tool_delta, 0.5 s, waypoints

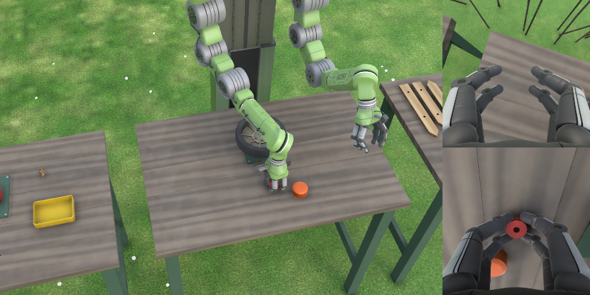R 194 1574 1105, 0 100 0, -32 0 95, 10, tips 18 -12 147, 18 14 148, -18 14 147, -18 -14 147. L 527 1406 1158, 18 88 -43, -88 -5 -48, 45, tips 18 30 146, 18 -30 146, -18 -30 146, -18 30 147. Base. Camera 1593, 0 77 63, 100 0 0

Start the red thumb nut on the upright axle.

R500500500500500500490t500510496i500485494m500485494r500514494 L500500500500500500501t500500500i500501500m500500500r500500500 B500500500
